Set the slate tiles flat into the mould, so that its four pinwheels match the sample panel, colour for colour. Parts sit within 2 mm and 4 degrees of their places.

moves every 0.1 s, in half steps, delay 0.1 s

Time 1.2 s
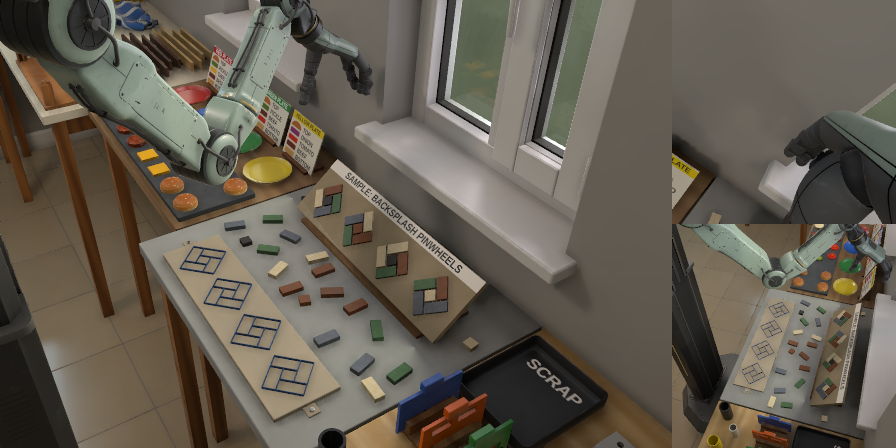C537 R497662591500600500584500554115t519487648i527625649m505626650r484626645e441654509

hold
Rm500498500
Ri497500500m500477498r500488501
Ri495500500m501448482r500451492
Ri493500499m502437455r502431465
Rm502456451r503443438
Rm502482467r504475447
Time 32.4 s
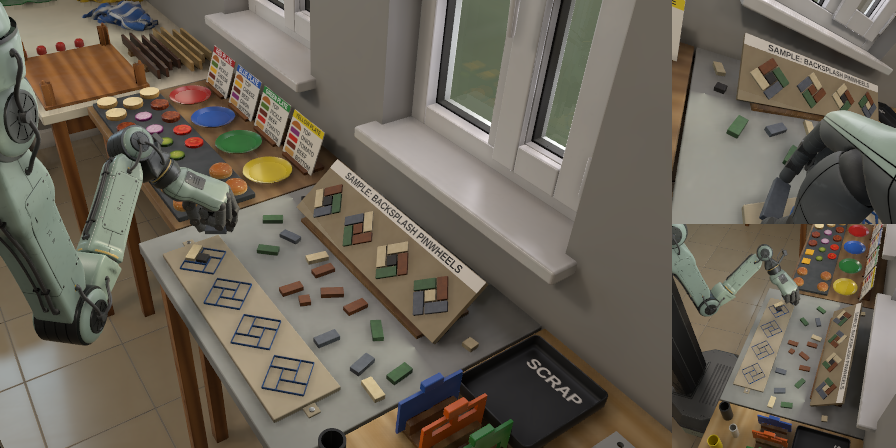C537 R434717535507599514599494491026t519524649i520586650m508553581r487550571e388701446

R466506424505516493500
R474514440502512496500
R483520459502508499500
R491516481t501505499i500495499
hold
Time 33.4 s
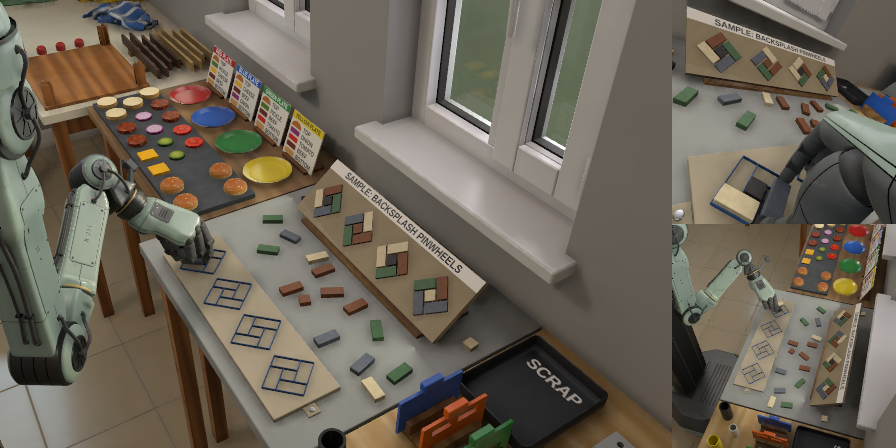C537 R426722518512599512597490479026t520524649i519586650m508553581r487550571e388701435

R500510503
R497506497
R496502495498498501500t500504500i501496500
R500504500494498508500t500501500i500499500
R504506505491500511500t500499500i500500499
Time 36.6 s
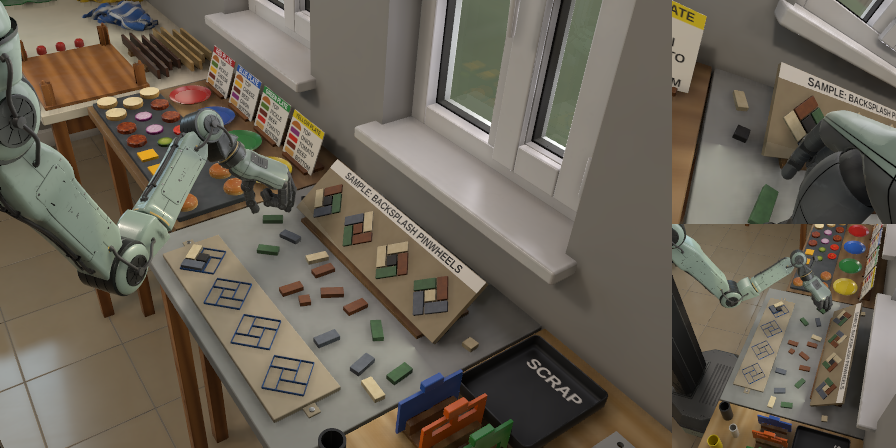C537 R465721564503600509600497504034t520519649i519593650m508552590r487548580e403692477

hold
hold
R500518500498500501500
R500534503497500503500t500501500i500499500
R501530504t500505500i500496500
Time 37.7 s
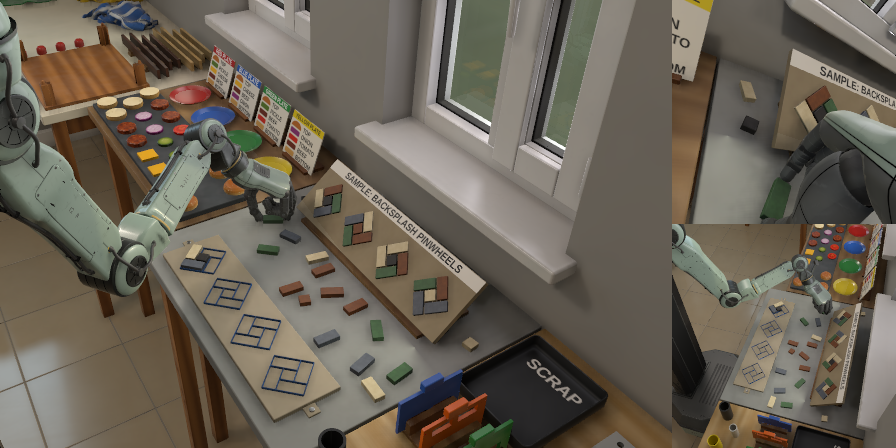C537 R465727564502600508600498504027t520524649i520588650m508552590r487548579e403692476

Rt500499500i500496500r500500501
Ri500499500
Rt500504500i500498500m500500499r500500499
Rt500507499i500497499m500500496r500500496
Ri500495499
Rm500500496r500500496
Rm500500496r500500497
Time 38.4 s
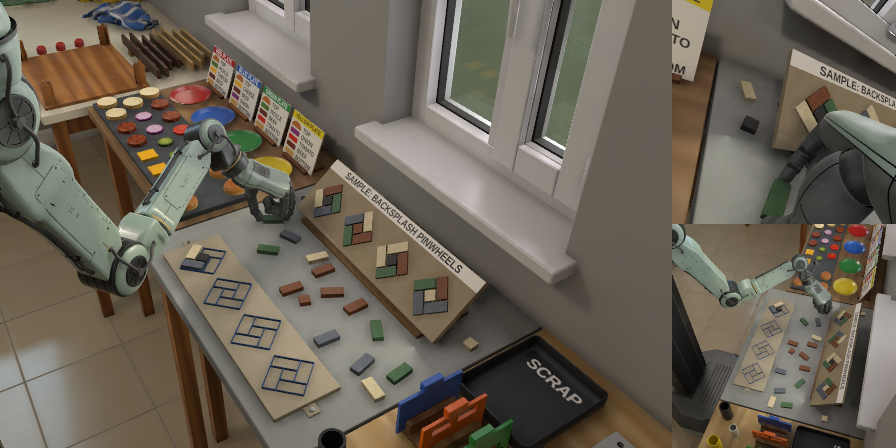C537 R465727564502600508600498504025t520525648i519587650m508552586r487548576e403692476

Rm500500496r500501497
hold
Rm500501498r500501498
R500496500
R500492500
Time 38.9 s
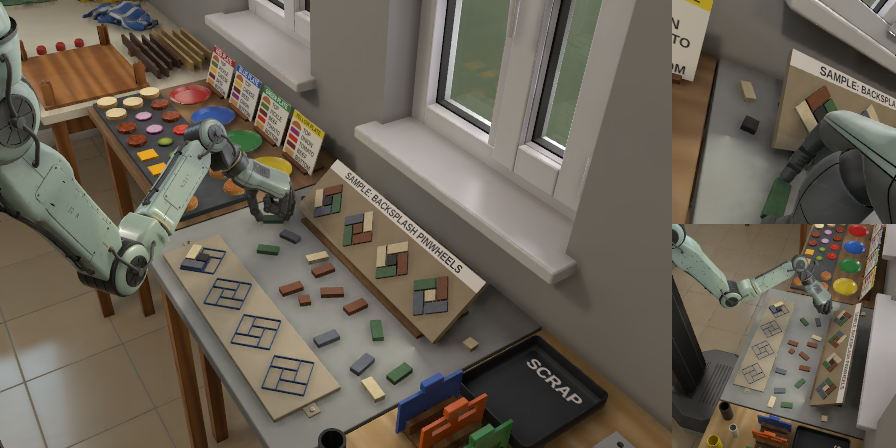C537 R465727564502600508600498504026t519525648i519587650m508553581r487550572e403692476

R500492500
R500494500
R500494500
R500492500
R500486500
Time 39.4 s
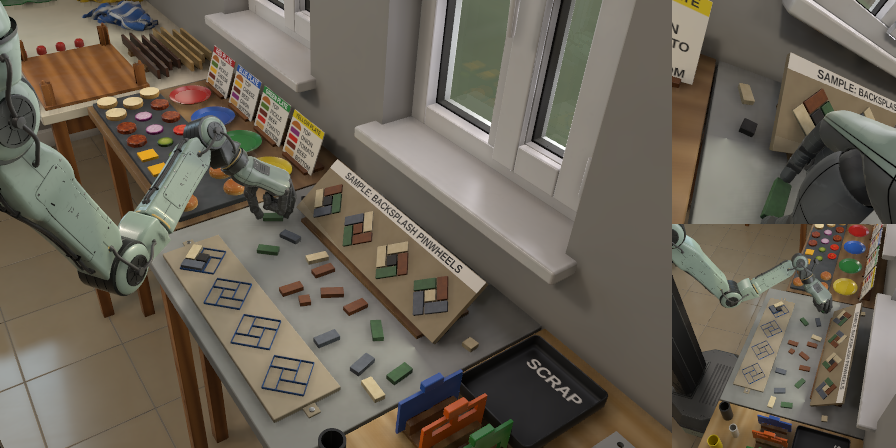C537 R465725564502600508600498504026t519525648i519587650m508553581r487550572e403692477

R497480497
R488476484502488499500
R477474464503470497500
R468472445503456497500
R461472433506448498500
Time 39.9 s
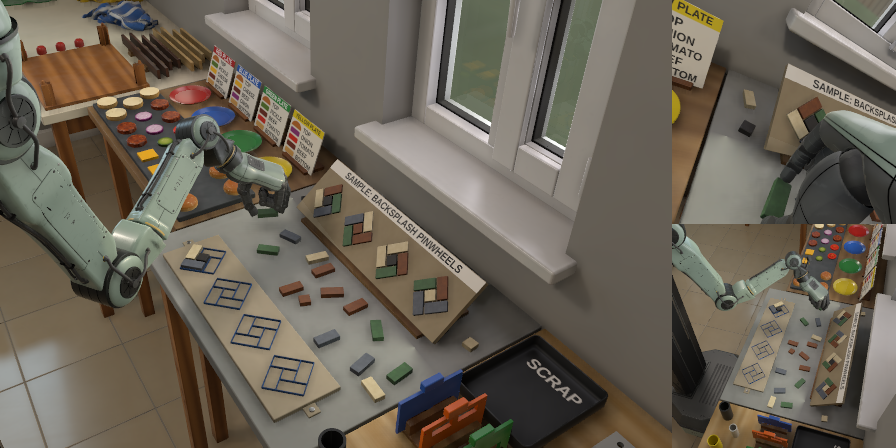C537 R460719557502599510597496524026t519525648i519587650m508553581r487550571e399696467

R458484430507442499500
R458496430507440499500
R458502430507440499500
R458502428507440499500
R460504429507442502500
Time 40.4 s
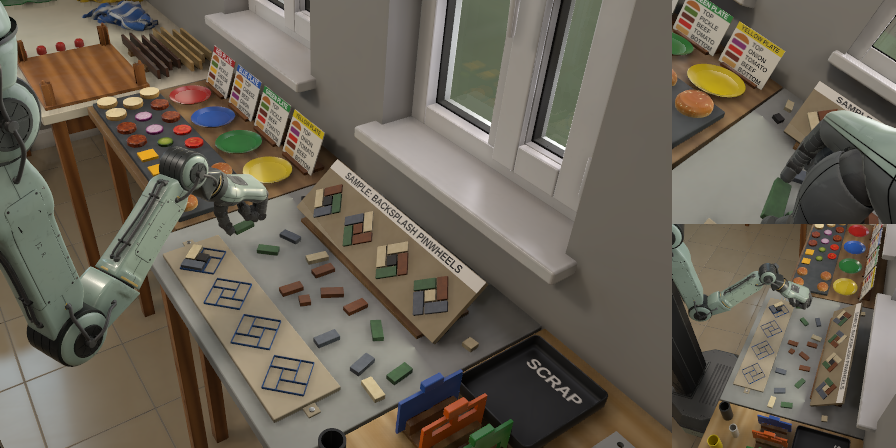C537 R448716538496599516568491572026t519525648i519587650m508553581r487550571e389701440

R459504432505442503500
R463506439505446503500
R467508444504450505500
R475516456502460506500
R482522470501472504500
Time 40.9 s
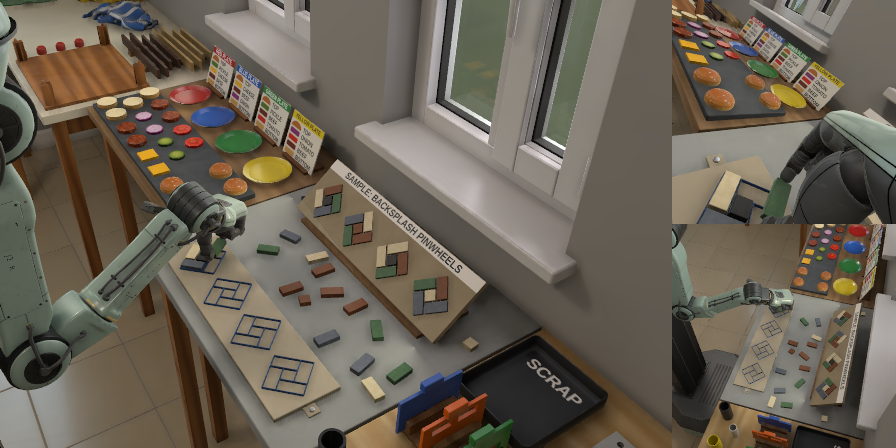C537 R438718522487598517527487595026t519525648i519587650m508553581r487550571e380700432

R491518484500486503500
hold
R500502500
hold
hold
R501506502498500501500
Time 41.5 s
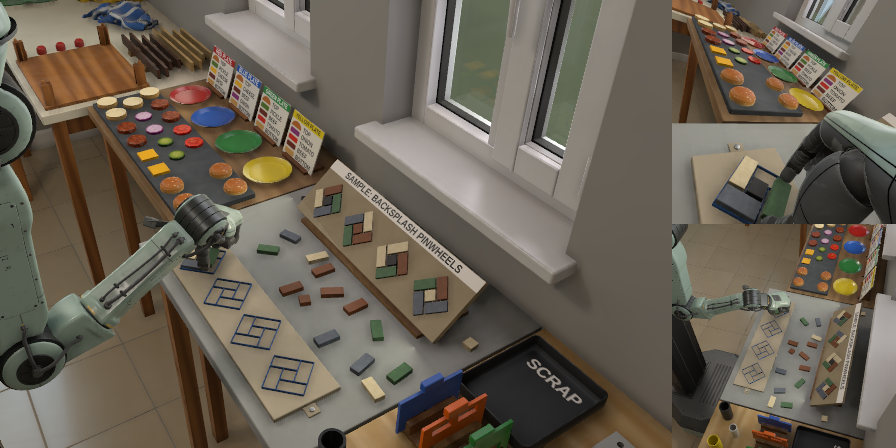C537 R436721520484597516522487597026t519525648i519587650m508553581r487550571e379700432

R501514502497500503500
R500514500
R500510500
R502506499
R503504495499500498500t499504500
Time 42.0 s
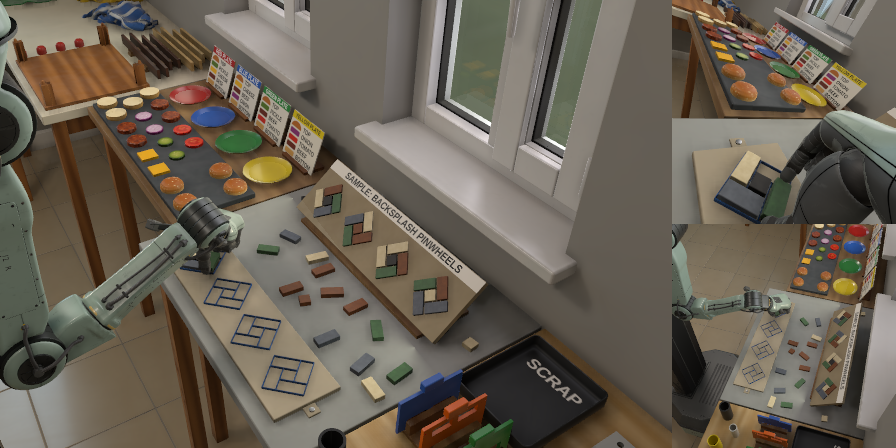C537 R436724520483597515522489597026t519525648i519587650m508553581r487550571e379700432

R500506497492500494500t500501500i501498500
R497506505484500488500t501500500i500501500
R497504505487500488500t500499500
Rt500499500i500501500
Rt500499500i500501500
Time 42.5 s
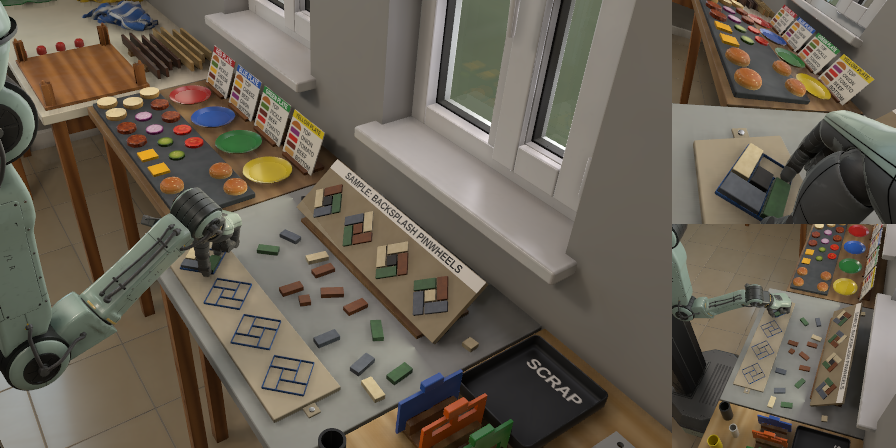C537 R436725520491599507521495598027t520524649i519589650m508553581r487550571e380700432

Rt500497500i500503500
Rt500496500i500503500
R498500501m500500501r500500501
Rt500497500
Rm500500501
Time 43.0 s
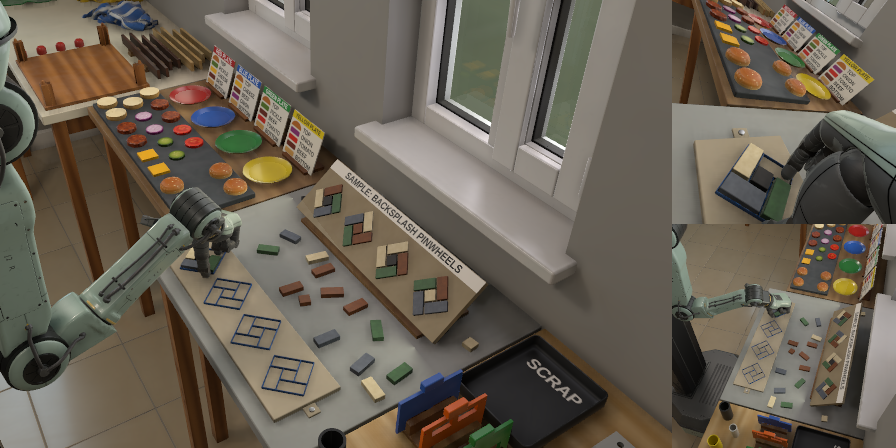C537 R436725520491599507521495598033t519520649i520592650m508553582r487550572e380700432

hold
hold
R500484500
R503466497500502500500
R523464490499514498500m500499504r500499503
R550472481499530498500m500499506r500499505
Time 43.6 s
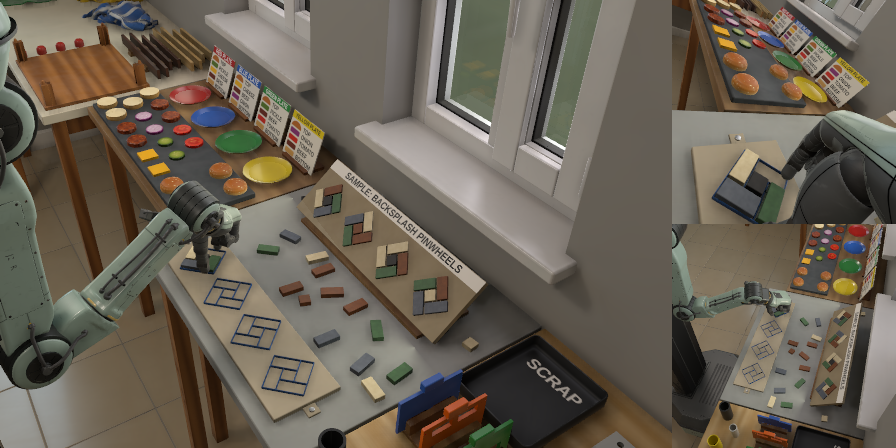C537 R438719519491599507525495597033t519520649i520592650m508553583r487549573e382700433

R576484471499544498500i500501500m500500505r500499505
R595494466499556498500m500500503r500500504
R603504463497562500500m500500502
R603512463496562498500
R597516466497558497500
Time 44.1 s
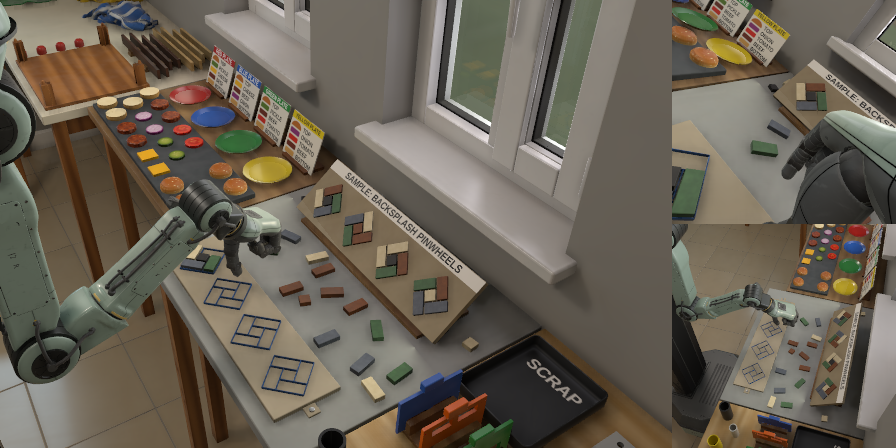C537 R464718510495599509570497571034t519519649i520593650m508552589r487549579e385701437

R584522469497550497500
R563524477496538498500
R544522486496526498500
R522514494499514498500
R506506498
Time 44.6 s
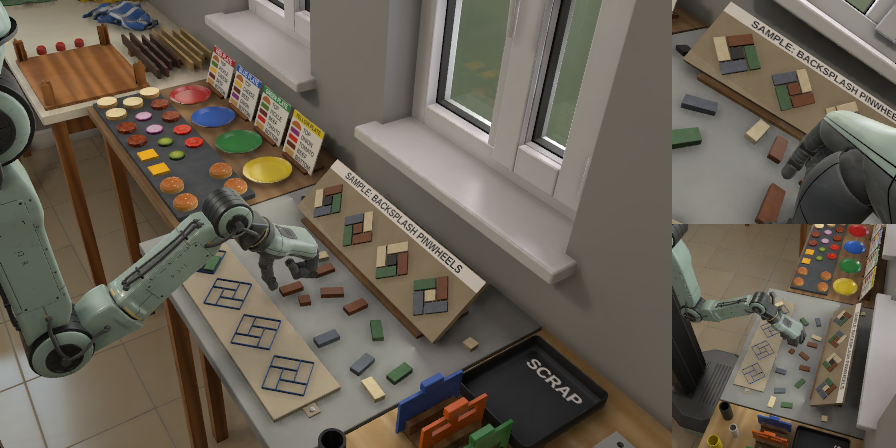C537 R479724504498600508589498546034t519519649i520593650m508552589r487549579e389701439

hold
hold
R500510503497500500500
R500520503t500502500i500499500
R500520503t500505500i500496500
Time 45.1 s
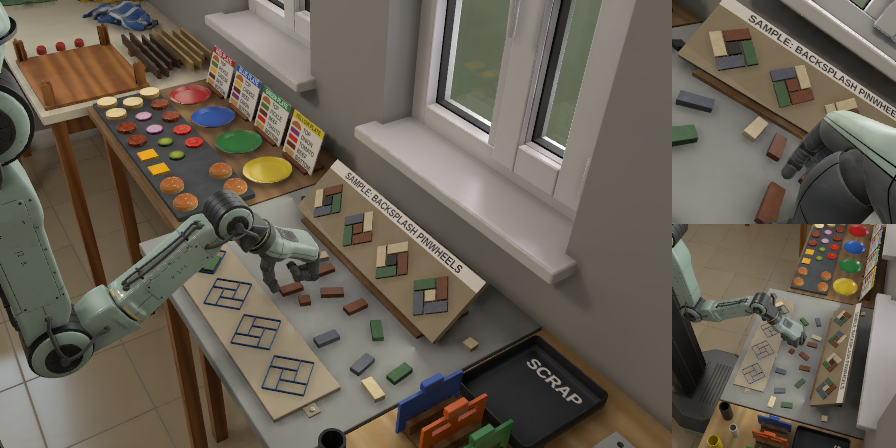C537 R479726504499600507589498546033t519520649i520593650m508552589r487549579e388701439

R500514500t500503500i500497500
R500508500t500501500i500499500
hold
Rt500503500i500496500m500500499r500500499
Rt500504500m500500497r500500497
Rt500505500i500495500m500500496r500500496
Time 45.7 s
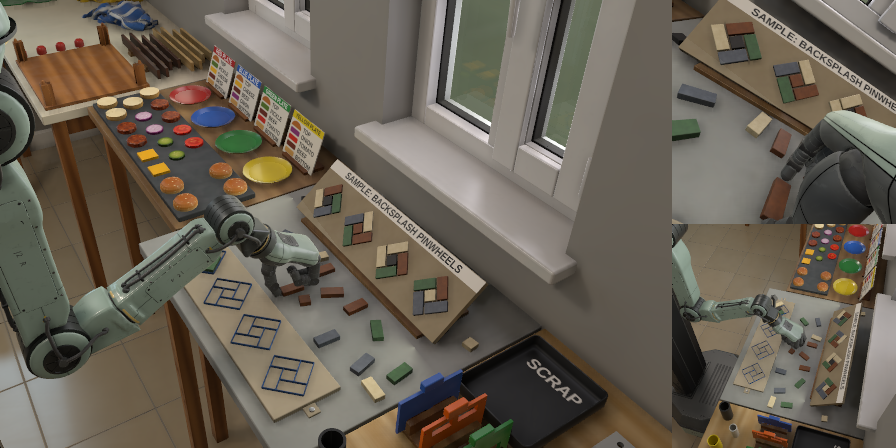C537 R479728504498600507589498546028t519523649i520588650m508552588r487549579e388701439

R500502500t500506499i500496499m500500496
Ri500496499m500500496r500500497
Rt500506499i500496499m500500497r500501497
Rm500501497r500501497
Ri501496500
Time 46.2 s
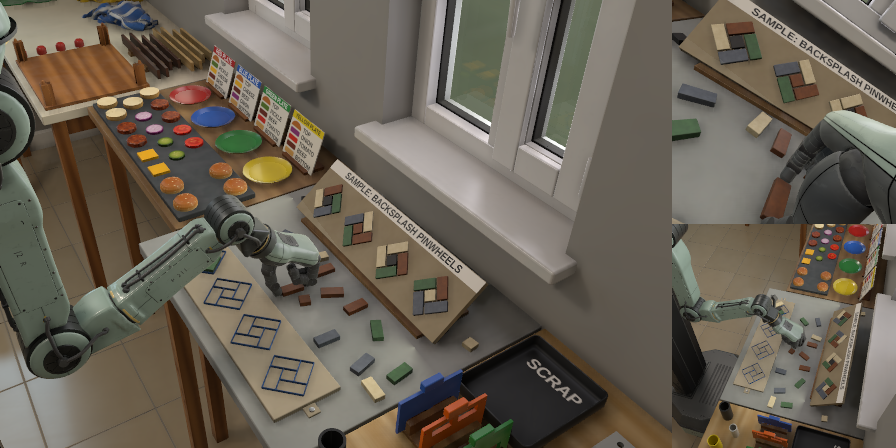C537 R479728504498600507589498546026t519524648i519587649m508552582r487549573e388701439

hold
hold
R500484500
R496468501
R481462511501508502500
R460466521500518506500
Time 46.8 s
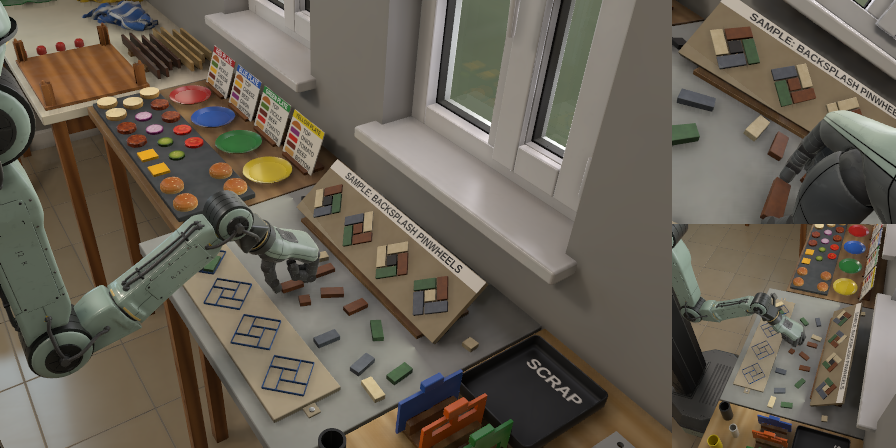C537 R478723505498600507589498545026t519525648i520587650m508553581r487550572e388701439

R441470533501528507500
R428472542504534510500
R420484545505536512500
R419496547505536512500
R419502547505536512500
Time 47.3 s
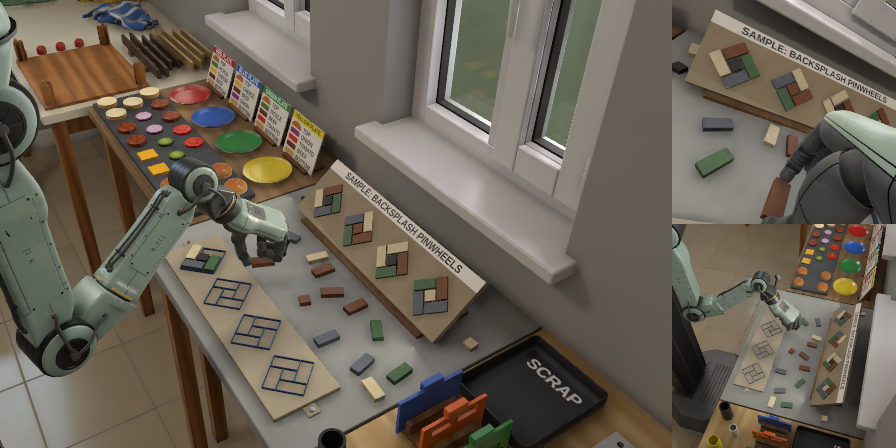C537 R460717515493599511598505517026t519525648i520587650m508553581r487550572e388701440

R419502547506538510500
R423504543505536509500
R432506538505530509500
R448512532505522509500
R466520522502516506500
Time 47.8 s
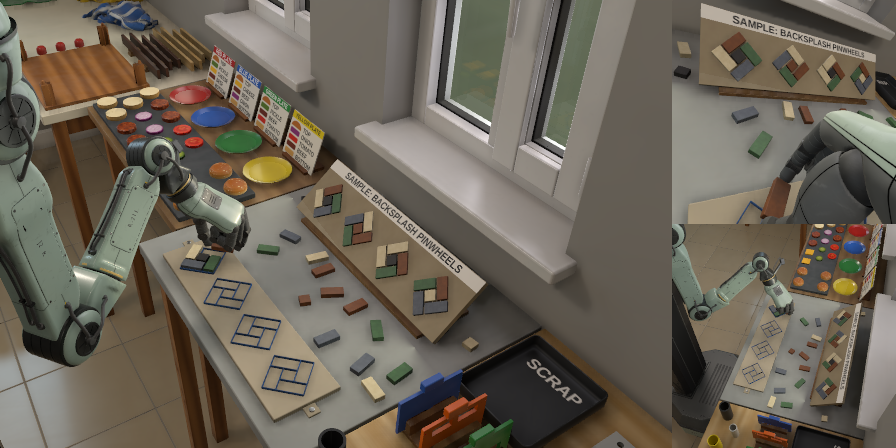C537 R439718527491598520598512485026t519525648i520587650m508553581r487550572e390701445

R482516510501508504500
hold
hold
hold
R501508502498500501500
